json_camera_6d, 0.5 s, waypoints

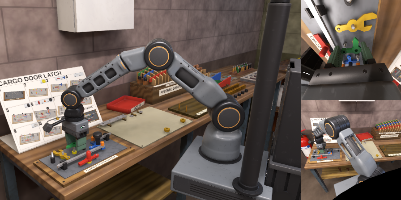R -280 166 1037, -3 94 33, -76 -24 61, 51. Base. Camera 562, 3 -94 -33
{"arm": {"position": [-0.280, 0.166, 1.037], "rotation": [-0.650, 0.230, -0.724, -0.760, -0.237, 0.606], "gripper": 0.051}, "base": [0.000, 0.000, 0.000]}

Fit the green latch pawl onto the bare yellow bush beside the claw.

{"arm": {"position": [-0.282, 0.175, 1.042], "rotation": [-0.650, 0.231, -0.724, -0.759, -0.236, 0.606], "gripper": 0.041}, "base": [0.000, 0.000, 0.000]}
